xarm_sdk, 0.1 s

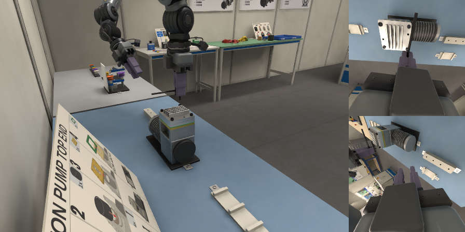R 299 -293 228, 0 71 -70, 0 -70 -71, 20. L 346 -26 215, 0 0 -100, -48 -88 0, 4. Base. Camera 854 408 434, -67 -61 -42, -66 75 -3
right.set_servo_cartesian([299.2, -292.7, 227.6, -134.8, 0.1, -0.2])
right.set_gripper_position(178)
left.set_servo_cartesian([346.0, -25.7, 214.7, -179.9, 0.0, -28.8])
left.set_gripper_position(40)
base.move(0.0, 0.0, 0.0)

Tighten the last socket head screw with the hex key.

right.set_servo_cartesian([299.1, -292.5, 227.4, -134.8, 0.1, -0.2])
left.set_servo_cartesian([346.0, -25.7, 214.7, -179.9, 0.0, -22.8])
left.set_gripper_position(0)
base.move(0.1, 0.0, 0.0)
